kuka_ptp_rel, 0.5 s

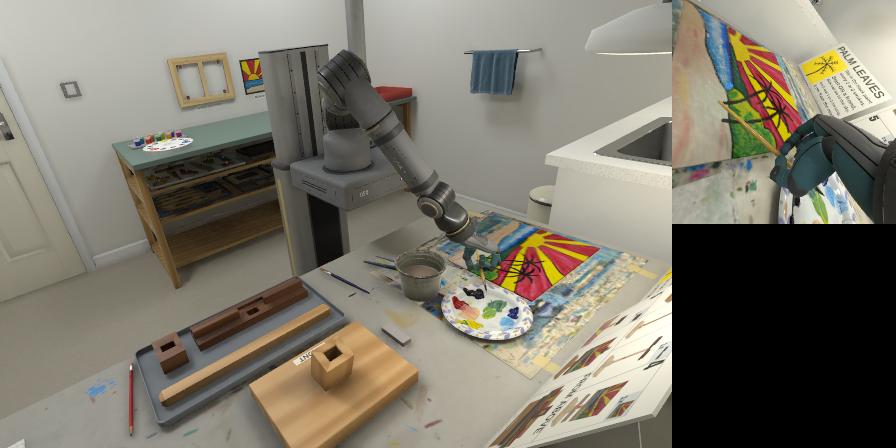R joints 40 61 36 111 -32 -4 -32, 481 41 26, -1 1 -100, 77 63 -1, 0, tips 15 32 90, 16 46 92, 5 38 53. Torso joints 585. Base. Camera 895 -626 551, -74 50 -45, 59 80 -10

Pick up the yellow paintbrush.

PTP_REL {A1 -0.52, A2 2.07, A3 -0.85, A4 -1.37, A5 -0.45, A6 -0.67, A7 -0.53}
SET_thumb({thumb_x 0.1, thumb_y -1.3, thumb_z 1.0})
